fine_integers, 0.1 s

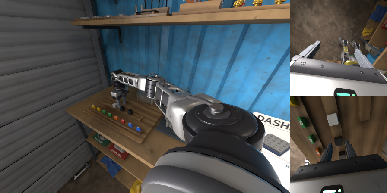R 536 -495 72, 0 0 -100, 1 -100 0, 39. L 340 300 354, 0 0 -100, 0 -100 0, 110. Base. Head -58 32. Camera 87 -76 508, 45 -72 -53, -85 -53 0
53634,-49499,7228,-31378,-86,7,3894,33960,30047,35420,31415,4,4,11000,0,0,0,-10129,5591

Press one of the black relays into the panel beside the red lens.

53633,-49499,6628,-31378,-81,-6,3894,33961,30052,35420,31414,4,3,11000,25,0,0,-10108,5590
